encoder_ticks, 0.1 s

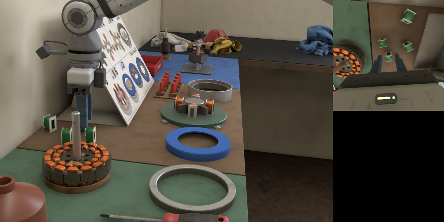R joints 4 61 59 0 60 -5, 767 -54 60, 1 0 -100, 2 -100 0, 36. Torso joints 481. Camera 581 747 382, 1 -94 -34, -100 -2 5
2098,2739,2718,2050,2732,1987,36,481

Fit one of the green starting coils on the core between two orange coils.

2098,2758,2717,2050,2713,1987,36,481
